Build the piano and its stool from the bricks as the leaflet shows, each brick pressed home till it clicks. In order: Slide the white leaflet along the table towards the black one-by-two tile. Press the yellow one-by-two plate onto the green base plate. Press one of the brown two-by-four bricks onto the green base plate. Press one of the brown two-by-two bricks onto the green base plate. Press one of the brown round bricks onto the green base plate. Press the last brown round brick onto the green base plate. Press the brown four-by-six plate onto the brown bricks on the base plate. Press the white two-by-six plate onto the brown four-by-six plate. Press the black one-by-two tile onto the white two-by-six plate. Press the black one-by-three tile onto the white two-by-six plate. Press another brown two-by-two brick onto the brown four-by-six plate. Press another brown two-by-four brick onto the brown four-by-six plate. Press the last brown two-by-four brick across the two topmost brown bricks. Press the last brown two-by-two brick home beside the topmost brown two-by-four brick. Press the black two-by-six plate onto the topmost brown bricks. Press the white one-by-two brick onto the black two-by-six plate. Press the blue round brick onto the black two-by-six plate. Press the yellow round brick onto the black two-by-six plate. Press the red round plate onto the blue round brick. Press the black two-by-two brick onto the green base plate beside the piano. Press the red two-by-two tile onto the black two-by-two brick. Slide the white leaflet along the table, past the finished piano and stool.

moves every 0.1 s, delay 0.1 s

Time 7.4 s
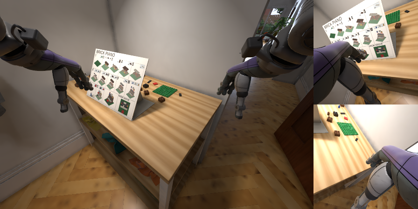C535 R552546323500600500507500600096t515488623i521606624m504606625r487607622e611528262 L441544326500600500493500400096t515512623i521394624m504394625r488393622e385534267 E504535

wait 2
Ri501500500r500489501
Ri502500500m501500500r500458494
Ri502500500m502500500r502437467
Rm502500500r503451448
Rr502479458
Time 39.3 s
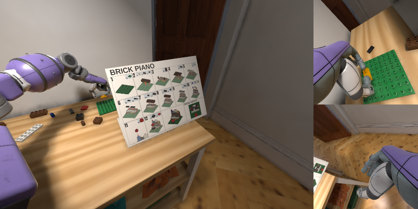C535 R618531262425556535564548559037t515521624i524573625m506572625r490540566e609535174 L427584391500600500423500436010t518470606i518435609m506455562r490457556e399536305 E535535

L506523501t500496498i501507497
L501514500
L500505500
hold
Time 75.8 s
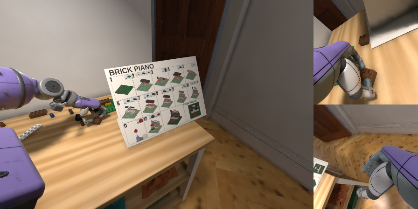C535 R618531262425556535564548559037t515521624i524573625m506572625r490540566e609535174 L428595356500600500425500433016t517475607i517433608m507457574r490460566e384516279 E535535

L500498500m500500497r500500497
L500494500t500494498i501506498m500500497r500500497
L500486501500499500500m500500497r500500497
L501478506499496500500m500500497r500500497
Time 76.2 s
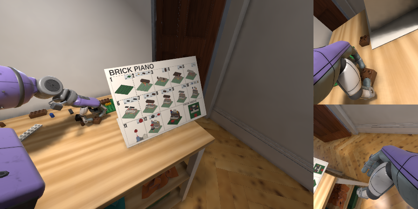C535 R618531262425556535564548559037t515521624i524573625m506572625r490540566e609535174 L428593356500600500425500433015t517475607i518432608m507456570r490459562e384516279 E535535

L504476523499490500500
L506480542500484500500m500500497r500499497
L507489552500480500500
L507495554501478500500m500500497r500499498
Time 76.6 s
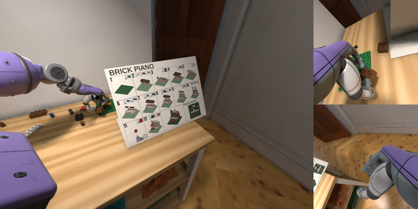C535 R618531262425556535564548559037t515521624i524573625m506572625r490540566e609535174 L430584369500600499439499421015t517475607i518432608m507456566r490459558e386515284 E535535

L508498555502477500500
L507501554501478500500m500499498r500499499
L506506548501483500500
L505511538501488501500e526538526
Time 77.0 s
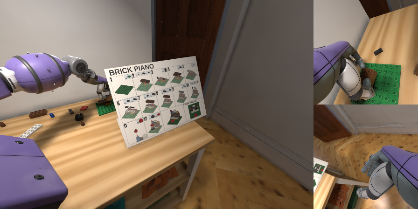C535 R618531262425556535564548559037t515521624i524573625m506572625r490540566e609535174 L433583390501600499464499407015t517475607i518432608m507456564r490458557e394530300 E535535

L504516523501494501500e519522517
L502516510
L500513503
L500505501
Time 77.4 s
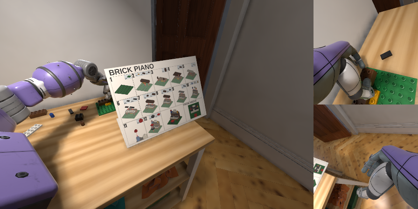C535 R618531262425556535564548559037t515521624i524573625m506572625r490540566e609535174 L434590401501600499475499403016t517475607i518432608m507455563r490457556e402542307 E535535

L501501500501500500500
hold
hold
hold
L499500499
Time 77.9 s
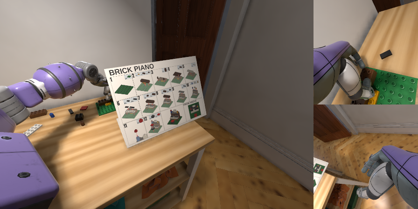C535 R618531262425556535564548559037t515521624i524573625m506572625r490540566e609535174 L434591401501600500475500403016t517475607i518432608m507455563r490457556e402542307 E535535

L497501498499499500500
L497502498
L499503499
L499503500
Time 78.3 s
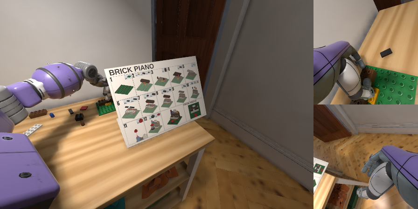C535 R618531262425556535564548559037t515521624i524573625m506572625r490540566e609535174 L433591400501600499476499403016t517475607i518432608m507455563r490457556e402542307 E535535

L499504501
L499504501
L500504501
L500506500
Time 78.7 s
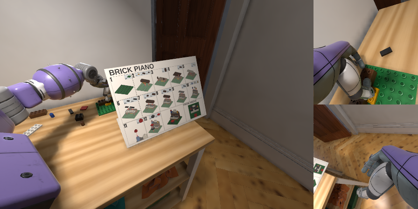C535 R618531262425556535564548559037t515521624i524573625m506572625r490540566e609535175 L433592400501600499476500403016t517475606i518432608m507455563r490457556e402542307 E535535

L500508500
L500509500
L500511500
L500512500
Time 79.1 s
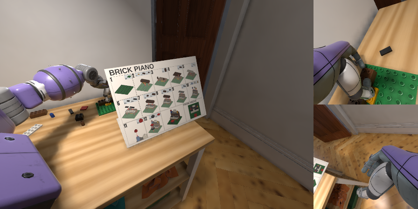C535 R618531262425556535564548559037t515521624i524573625m506572625r490540566e609535175 L433594401501600500476500403016t517475606i518432607m507455563r490457556e402543307 E535535

L500514500
L500516500
L500518500
hold
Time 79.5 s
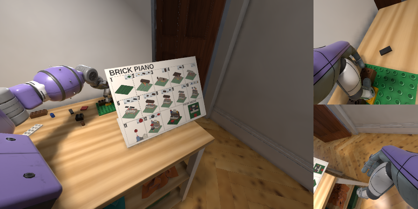C535 R618531262425556535564548560037t515521624i524573625m506572625r490540566e609535175 L433594401501600501476501403016t517475605i518432606m507455563r490457556e402543308 E535535

hold
L500509501499500500500t500496500i500505500
L500501500500500500500t500499500i500502500
L500499500t500501500i500499500
L500498500
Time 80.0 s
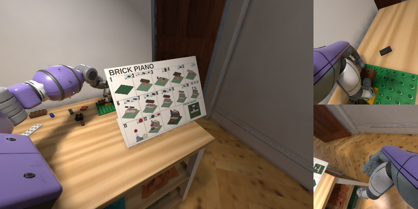C535 R618531262425556535564548559037t515521624i524573625m506572625r490540566e609535174 L433593400501600500476501403016t517475606i517432607m507455563r490457556e402542306 E535535

L500497500t500503500i500497500
L500493500t499503500i499496500m500501503r500501502
L500485500t499503500m500500506r500501505
L500479500i499498501m500501507r500501505
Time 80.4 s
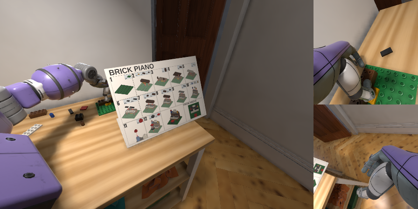C535 R618531262425556535564548559037t515521624i524573625m506572625r490540566e609535174 L433591400501600500476501403021t517478606i517428607m507456565r490458557e401542306 E535535

L500486500t500501501m500500506r500501506
Lm500500505r500501505
hold
hold
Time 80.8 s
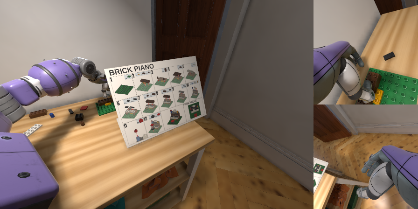C535 R618531262425556535564548559037t515521624i524573625m506572625r490540566e609535174 L433586400501600500476501403022t517479606i517427608m507456573r490460565e401541306 E535535

hold
Lt500502504i499496506
Lt501510513i498486515
Lt502521516i498475515
Lt500527512i500474508
Lt500522504r500500501
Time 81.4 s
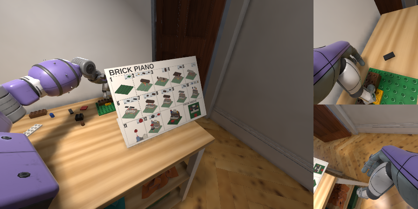C535 R618531262425556535564548559037t515521624i524573625m506572625r490540566e609535174 L433586400501600500476501403041t518490619i514411623m507456574r490460565e401541306 E535535

Lt497511499
Lt498504499
hold
hold
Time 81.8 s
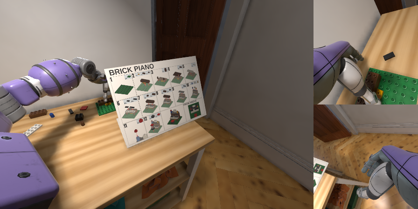C535 R618531262425556535564548559037t515521624i524573625m506572625r490540566e609535174 L433586400501600500476501403071t515512623i515395624m507456574r490460566e401541306 E535535

hold
L498490496t500498501i500503501
L495482490t500492501i500508501
L488484476499502501500t500489501i500512501
L483493464499504501500t499488500i500510500
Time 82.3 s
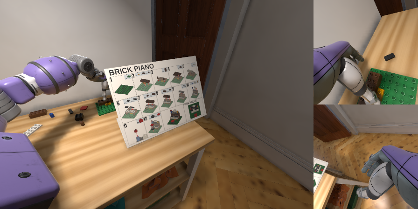C535 R618531262425556535564548559037t515521624i524573625m506572625r490540566e609535174 L432582398501600501476501403065t516509624i515400625m507456574r490460566e399538305 E535535

L480497458500506500500t499488500i500506499
L478501455500506499500t500488500i500507499e482450462
L477502453499506499500t500486500i500510500e485462461
L477503454499507500500t500488500i500511500
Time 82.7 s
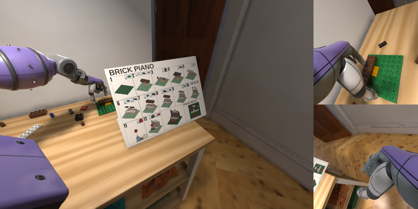C535 R618531262425556535564548559037t515521624i524573625m506572625r490540566e609535174 L424581381500600501469501405044t515493624i515412626m507456574r490460566e389517290 E535535

L478503456499507500500t500490500i500512500
L480503458499506500500t500491500i500512500
L482503463500504500500t500500499i500503500r500500499
L485504470500503500500t501494499i501507499m500500498r500500498
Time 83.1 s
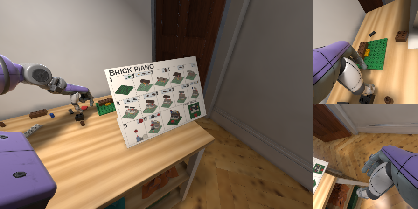C535 R618531262425556535564548559037t515521624i524573625m506572625r490540566e609535174 L416582364500600500461500408025t515481624i515425626m507456574r490460566e385507274 E535535

L490508480t500498500i500503500m500500501r499500500
L495512490499501500500r500500501
L498509496i500502500m499500501r500500501
L499504498t500494499i500507498m500500498r500500498
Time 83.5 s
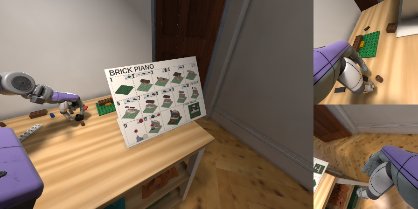C535 R618531262425556535564548559037t515521624i524573625m506572625r490540566e609535174 L410585353500600501457501410017t515476624i515431626m507456574r490460566e382507266 E535535

Lt500499500i500499500m499500500r500501500
Lm500500501r500500501
Lr500500501
hold
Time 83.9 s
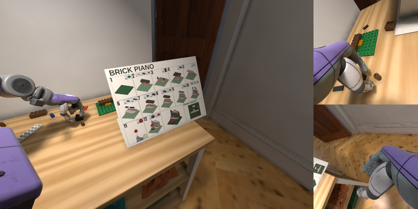C535 R618531262425556535564548559037t515521624i524573625m506572625r490540566e609535174 L410586352500600500457500410015t515474624i516432625m506456574r490460566e382507265 E535535

hold
L506508499
L511516498
L508518499
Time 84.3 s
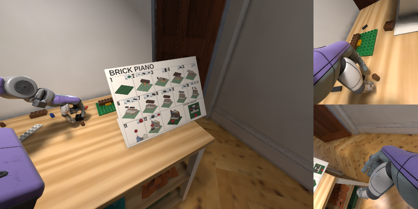C535 R618531262425556535564548559037t515521624i524573625m506572625r490540566e609535174 L411589352500600500457500410016t515475624i516431626m506456574r490460566e383507266 E535535

L503515500
L500509500
hold
hold
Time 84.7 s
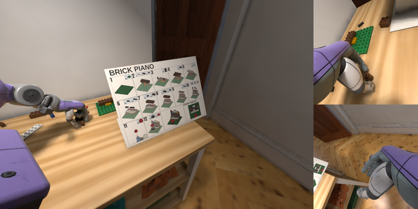C535 R618531262425556535564548559037t515521624i524573625m506572625r490540566e609535174 L413594351500600500457500410016t515475624i516431626m506456574r490460566e383507269 E535535

hold
Lt500495500i500505500
hold
Lt500495500i500506500
Lt500496500i500506500
Lt500497500i500506500
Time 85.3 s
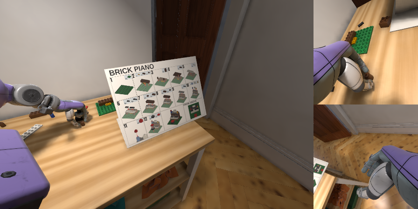C535 R618531262425556535564548559037t515521624i524573625m506572625r490540566e609535174 L413594352500600500457500410009t515470624i516436626m506456574r490460566e383507269 E535535

Lt500497500i500506500
Lt500501500i500502499
Lt500494498i501507497m500500499r500500499
Lt501488496i502512495m500500497r500500497
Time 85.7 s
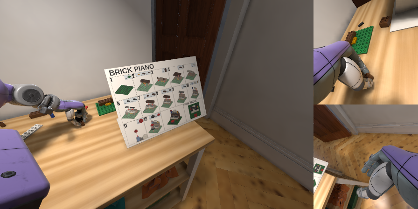C535 R618531262425556535564548559037t515521624i524573625m506572625r490540566e609535174 L413594352500600500457500410005t515469625i516441626m506456574r490460566e383507269 E535535

Lt502483495i503514495
L501494502m500500497r500500497
L503483505499500500500i502514495m500500497r500500497
L506478517499503500500m500500497
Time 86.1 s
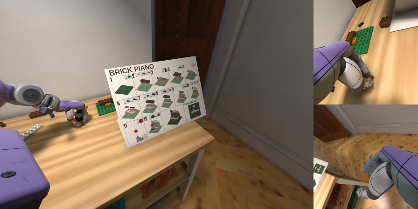C535 R618531262425556535564548559037t515521624i524573625m506572625r490540566e609535174 L413594352500600500457500410003t515467624i517442625m506456572r490460563e383507269 E535535

L511482533499506500500m500500497r500500497
L515487545500509500500
L516491549500510500500t502486495m500500497r500499497
L514496545501509500500
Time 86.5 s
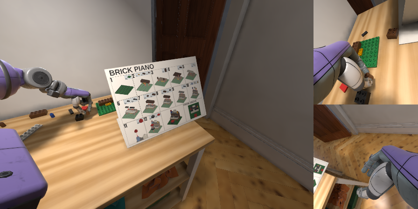C535 R618531262425556535564548559037t515521624i524573625m506572625r490540566e609535174 L417585365500600499449499414003t515467624i516442625m506456568r490460559e384513278 E535535

L512502538501507500500m500500497r500499498
L509509528501504500500
L505515514m500500497r500499499
L501515505
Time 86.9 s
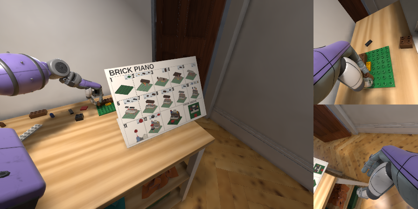C535 R618531262425556535564548559037t515521624i524573625m506572625r490540566e609535174 L423585381500600499440499420003t515467624i516442625m506456565r490459557e390525293 E535535

L500508501
hold
hold
hold
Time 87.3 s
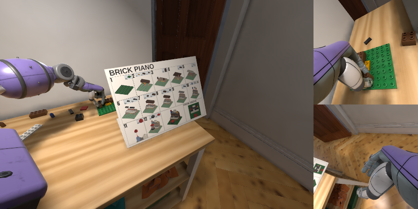C535 R618531262425556535564548559037t515521624i524573625m506572625r490540566e609535174 L423590383500600500441500420003t515467624i516442625m507456563r490458556e390527294 E535535

hold
L500501499
L500504499
L500505500
L500505502
L500505502
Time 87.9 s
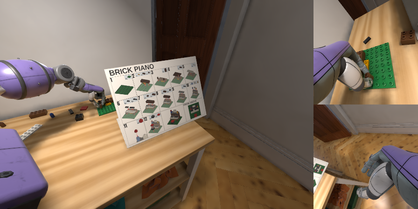C535 R618531262425556535564548559037t515521624i524573625m506572625r490540566e609535174 L423591382500600500441500420003t515467624i516442625m507456563r490458556e390527294 E535535

L500504500
L500505499
L500507500
L500507500
